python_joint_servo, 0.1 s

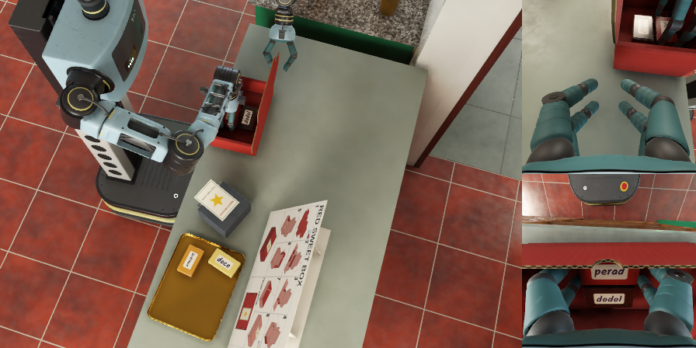R joints 72 12 -105 94 70 -74 -1, 369 24 25, 0 -1 -100, 2 100 -1, 82, tips 19 -48 131, 19 50 131, -19 50 131, -19 -49 131. L joints 34 54 -50 80 111 -62 6, 487 218 54, 8 -73 -68, -99 -11 0, 30, tips 18 23 131, 19 -23 131, -19 -23 131, -19 23 131. Torso joints 756. Base. Camera 657 -760 1685, -8 34 -94, 97 23 0
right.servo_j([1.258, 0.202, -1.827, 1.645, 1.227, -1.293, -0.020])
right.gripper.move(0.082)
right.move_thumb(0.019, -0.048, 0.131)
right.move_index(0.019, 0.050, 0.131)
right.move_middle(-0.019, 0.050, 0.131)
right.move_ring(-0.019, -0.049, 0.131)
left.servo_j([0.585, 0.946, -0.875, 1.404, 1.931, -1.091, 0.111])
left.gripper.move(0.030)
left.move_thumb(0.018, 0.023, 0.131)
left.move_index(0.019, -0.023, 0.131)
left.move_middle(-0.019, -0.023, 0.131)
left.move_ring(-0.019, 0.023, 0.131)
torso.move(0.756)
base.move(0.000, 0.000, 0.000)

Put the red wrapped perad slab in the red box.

right.servo_j([1.256, 0.202, -1.828, 1.646, 1.223, -1.290, -0.017])
right.gripper.move(0.088)
right.move_thumb(0.019, -0.052, 0.131)
right.move_index(0.019, 0.054, 0.131)
right.move_middle(-0.019, 0.054, 0.131)
right.move_ring(-0.019, -0.053, 0.131)
